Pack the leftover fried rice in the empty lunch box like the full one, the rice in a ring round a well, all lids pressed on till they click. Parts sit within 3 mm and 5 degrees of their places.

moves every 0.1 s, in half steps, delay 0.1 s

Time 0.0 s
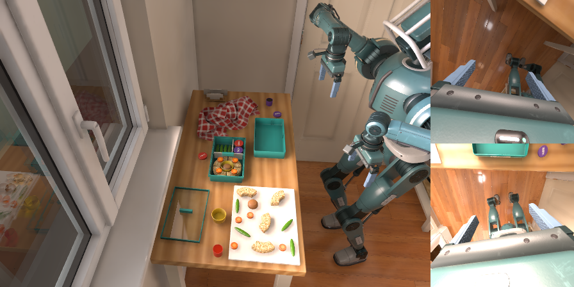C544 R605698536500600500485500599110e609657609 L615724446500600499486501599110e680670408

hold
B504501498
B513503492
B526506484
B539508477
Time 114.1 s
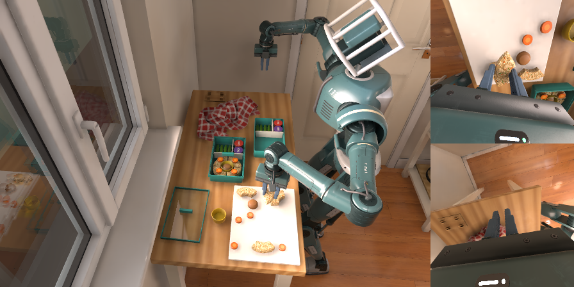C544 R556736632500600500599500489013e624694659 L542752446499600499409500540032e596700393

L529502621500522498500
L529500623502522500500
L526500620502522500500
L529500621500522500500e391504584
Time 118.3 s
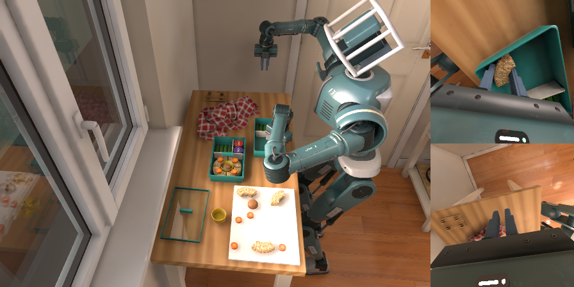C544 R556736632500600500599500489013e624695659 L558769517500600501434499575035e544714444

hold
hold
L500482500
L500460500
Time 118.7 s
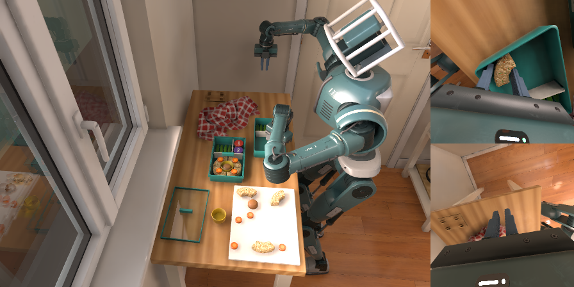C544 R556736632500600500599500489013e624695659 L558769517500600501434500575038e544713444

L499444494e495462495
L498436482500498500508
L494450450500496500500
L490474413498496498500
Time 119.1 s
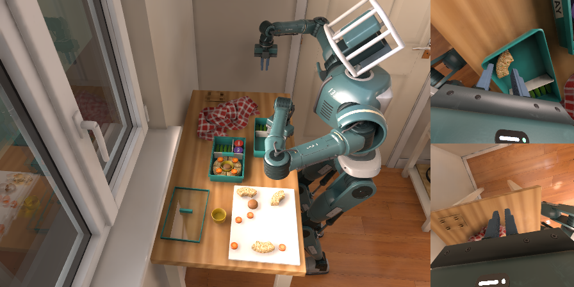C544 R556736632500600500599500489013e624695659 L558758516500600502434499575042e543707443

L487492391500494498500
L486500383500494500500
L486502381500494500500
L486500381498494500500
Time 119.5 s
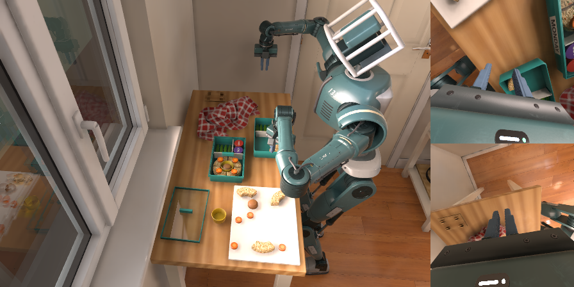C544 R556736632500600500599500489013e624695659 L555754494500600502431499572046e556704419

L488500381498494498500
L486502383500492498500
L485504391500492500500
L488508401498494500500
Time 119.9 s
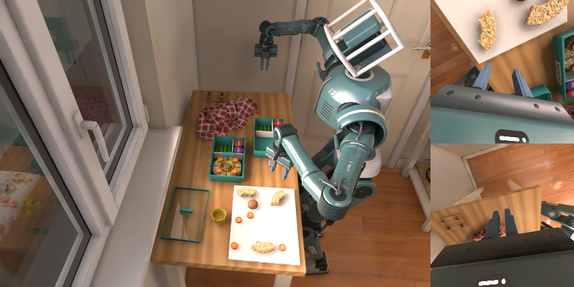C544 R556736632500600500599500489013e624695659 L552755464500600502426499568046e588702396

L492518434
L494528470
L497522490
L500508498
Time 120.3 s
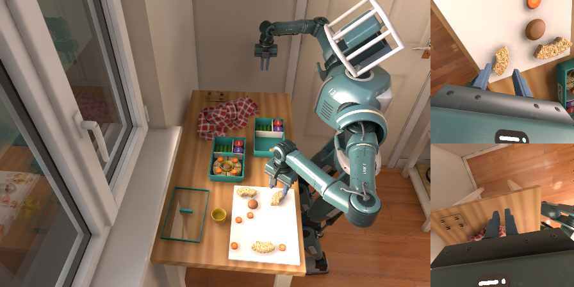C544 R556736632500600500599500489013e624695659 L550759452500600501425500567046e596701393

hold
hold
hold
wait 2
L498500502
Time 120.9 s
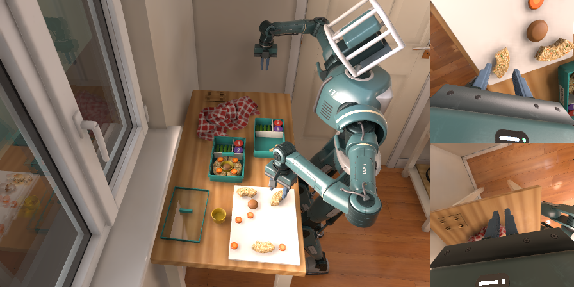C544 R556736632500600500599500489013e624695659 L550759452500600501425500566046e596701393

hold
hold
hold
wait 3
L502518498500496500497
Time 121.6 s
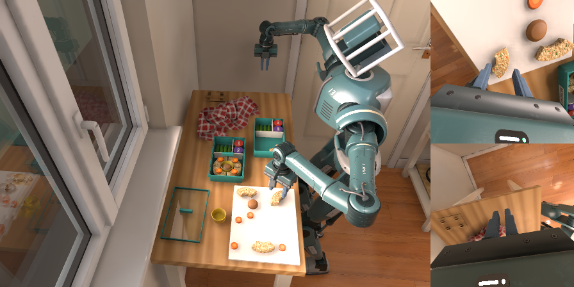C544 R556736632500600500599500489013e624695659 L550759452500600501425500566046e596701393

L502536498
L500538498500498500497
L500532500
L500516502500500500497
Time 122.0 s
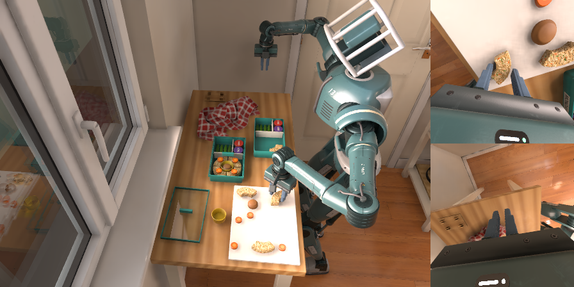C544 R556736632500600500599500489013e624695659 L550767451500600500424500565040e595703393

hold
L500500500500500500497
hold
L500500500500500500497
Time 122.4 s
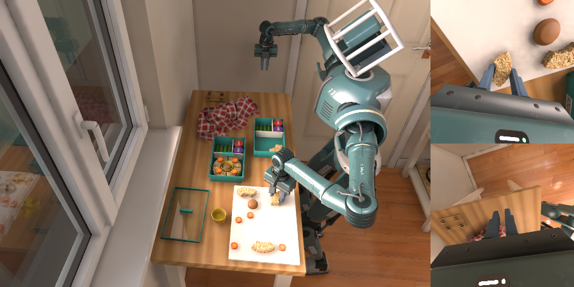C544 R556736632500600500599500489013e624695659 L550767451500600500424500565033e595703393

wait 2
L500496500
L500476500
L500452500
L499436508500500500497
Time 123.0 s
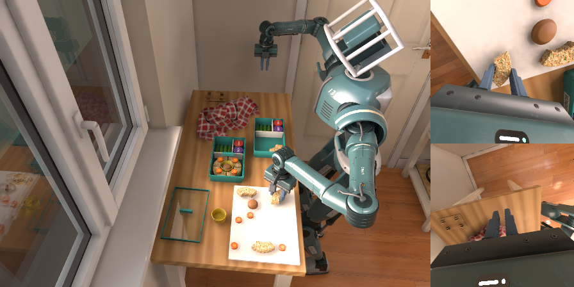C544 R556736632500600500599500489013e624695659 L551762452500600500424500565032e596702393

L499432524e473490507
L495454563500504500500e432494522
L492480598500506500500e395504545
L490494616498506500500e375508563
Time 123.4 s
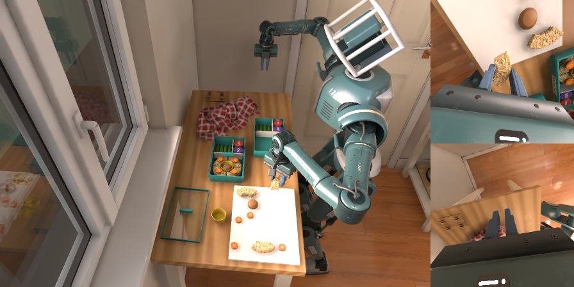C544 R556736632500600500599500489013e624694659 L549752465500600501425500567032e582701398

L490500622500506500500e377508579
L491500624500508500500e384510592
L491500626500508500500e394506605
L491500626500506502500e409504612
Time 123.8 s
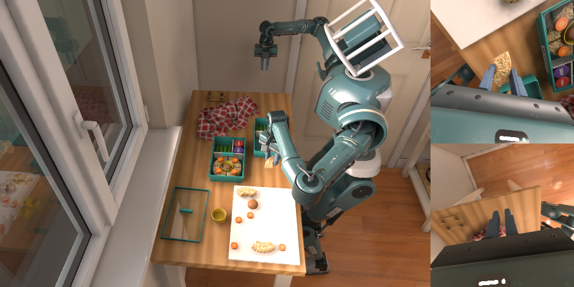C544 R556736632500600500599500489013e624695659 L547752492501600500429501571032e556703419

L491500626502506502500e424500622
L491500626502508500500
L491500624502508500500
L493504614502506500500
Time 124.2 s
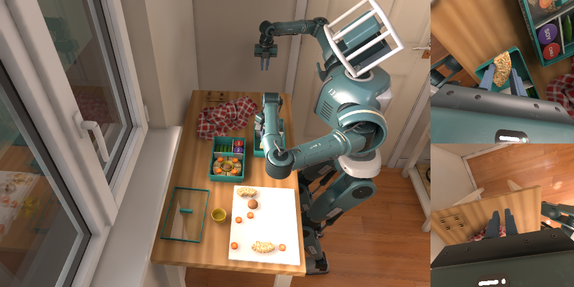C544 R556736632500600500599500489013e624695659 L545752520501600500433501574032e542703447

L493514595500506502500
L495526559
L497530525502502500500
L497520504
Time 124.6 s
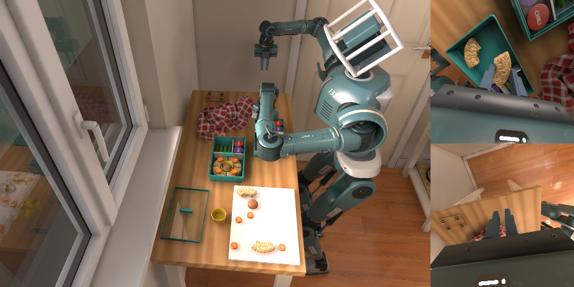C544 R556736632500600500599500489013e624695659 L544757534501600500435501576032e539705461

hold
hold
L500500500
hold
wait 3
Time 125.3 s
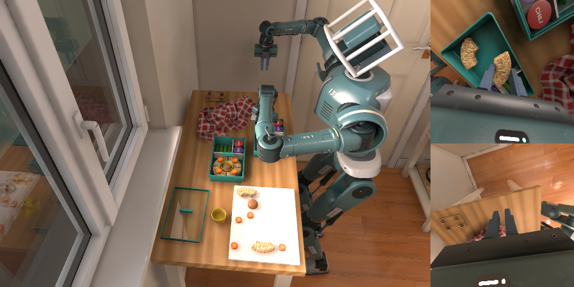C544 R556736632500600500599500489013e624695659 L544758534501600500435500576032e539706460

L500516500500502500500
L502534502
L502544502502502500500
L500542500
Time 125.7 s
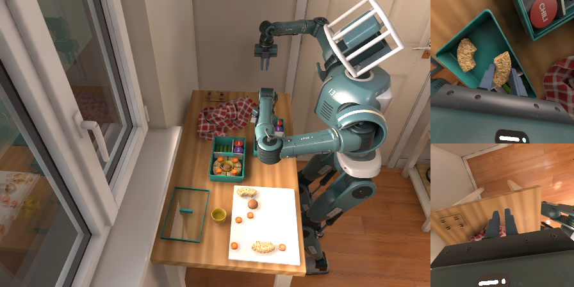C544 R556736632500600500599500489013e624695659 L544763534501600501436500577032e539708461

L500534500
L498522500
L500510500
hold
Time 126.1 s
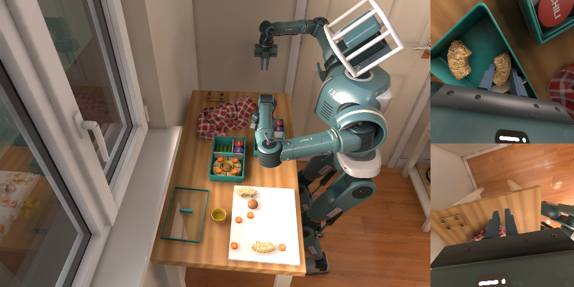C544 R556736632500600500599500489013e624695659 L544769534501600501436500577032e540712460

hold
L500500500500500500506
hold
hold
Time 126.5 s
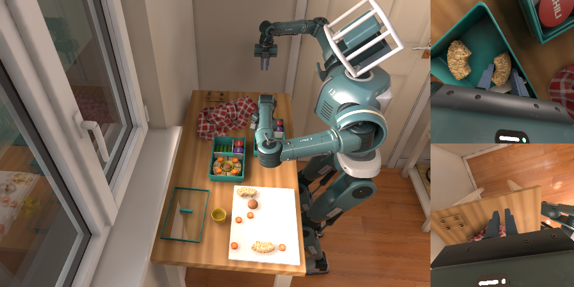C544 R556736632500600500599500489013e624695659 L544769534501600501436500577038e540712460

hold
L500488500
L500468500
L500448496
L497436488498502500500
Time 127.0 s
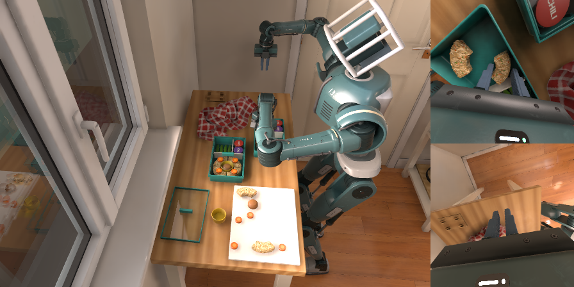C544 R556736632500600500599500489013e624695659 L544765534501600501436500577038e540708460

L490444465498510500508
L479468428500522500500
L470488399500530500500
L465496389500534500500
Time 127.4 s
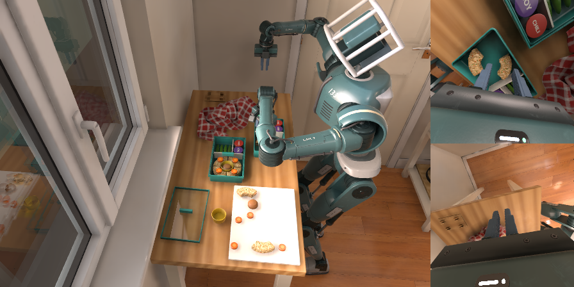C544 R556736632500600500599500489013e624695659 L541755523500600501445499584046e542704446

L464500387500534498500
L466502387498534498500
L466500387498534498500
L464500387500534498500
